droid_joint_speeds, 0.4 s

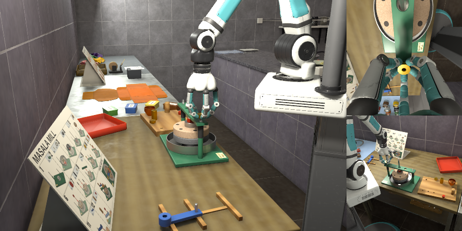R joints -40 9 134 0 37 -120, 340 239 1035, 0 0 -100, -94 33 0, 24, tips 0 -21 146, 19 -6 147, 12 16 146, -11 15 147, -19 -6 147. Torso joints 777. Base. Camera 12 1288 1375, 37 -88 -30, -93 -38 -1

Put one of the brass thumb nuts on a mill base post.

[0.00, 0.05, 0.00, 0.00, -0.05, 0.05, 0.94, 0.000, 0.000, 0.000, 0.000, 0.000, 0.000, 0.000, 0.000, 0.000, 0.000, 0.000, 0.000, 0.000, 0.000, 0.000, 0.000, 0.000, 0.000, 0.000]
